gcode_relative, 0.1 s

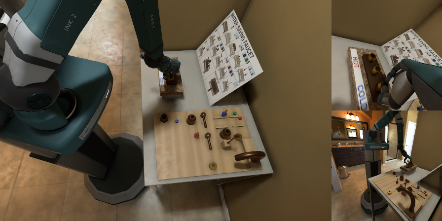R 311 396 118, 0 1 -100, 57 82 0, 7, tips 17 29 107, 18 58 109, 6 44 65. Base. Camera 408 -140 772, -10 46 -88, 97 26 2

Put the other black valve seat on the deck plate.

G91 G1 X0.0 Y0.0 Z0.0 A0.0 B0.0 C0.0 S0.0
